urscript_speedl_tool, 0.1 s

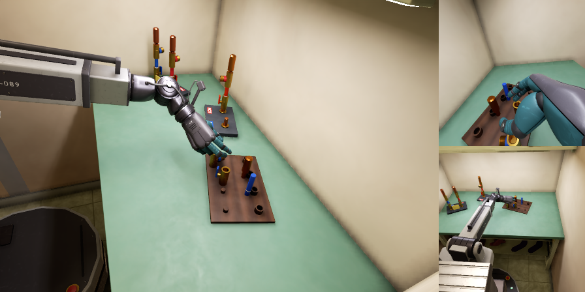R 83 475 571, 71 67 21, 28 0 -96, 46, tips 15 17 122, 24 78 123, 6 78 123, -9 32 79, -18 32 70. Base. Camera 605, 10 64 76, 99 -15 0

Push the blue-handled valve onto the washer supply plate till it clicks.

speedl(in_tool([-0.089, 0.115, 0.034, -0.33, -0.01, 0.24]), a=5)
rq_move(128)
set_thumb([0.000, 0.000, 0.000])
set_index([0.000, 0.000, 0.000])
set_middle([0.000, 0.000, 0.000])
set_ring([0.000, 0.000, 0.000])
set_little([0.000, 0.000, 0.000])
set_base([0.000, 0.000, 0.00])
